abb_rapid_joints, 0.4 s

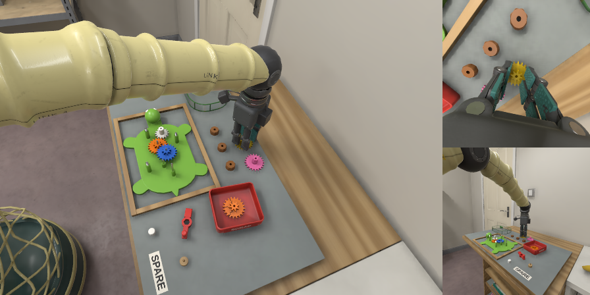R joints 125 10 17 61 -22 -66 77, 963 -226 43, 1 0 -100, 91 41 1, 27. Torso joints 462. Camera 668 -559 594, 32 49 -81, 88 -48 6
MoveAbsJ [124.6,9.9,17.4,61.3,-21.7,-66.2,76.9], vmax, fine, tool0;
g_MoveTo 27.1;
Set_torso [461.8];

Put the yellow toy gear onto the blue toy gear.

MoveAbsJ [124.5,9.9,17.4,61.3,-21.7,-66.2,76.9], vmax, fine, tool0;
g_MoveTo 13.2;
